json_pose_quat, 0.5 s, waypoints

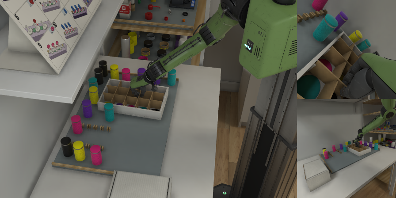R 282 -536 70, -19 -17 -97, 77 -64 -4, 1, tips 15 39 125, 21 55 126, 4 55 126, -10 40 66. Base. Camera 876 757 1293, -33 -67 -66, -90 44 0
{"arm": {"position": [0.282, -0.536, 0.070], "rotation": [0.036, 0.897, 0.423, -0.122], "gripper": 0.001, "thumb": [0.015, 0.039, 0.125], "index": [0.021, 0.055, 0.126], "middle": [0.004, 0.055, 0.126], "ring": [-0.010, 0.040, 0.066]}, "base": [0.000, 0.000, 0.000]}

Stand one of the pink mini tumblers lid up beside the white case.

{"arm": {"position": [0.285, -0.537, 0.093], "gripper": 0.037, "thumb": [0.015, 0.017, 0.125], "index": [0.022, 0.077, 0.125], "middle": [0.005, 0.077, 0.126], "ring": [-0.010, 0.040, 0.067]}, "base": [0.000, 0.000, -0.001]}
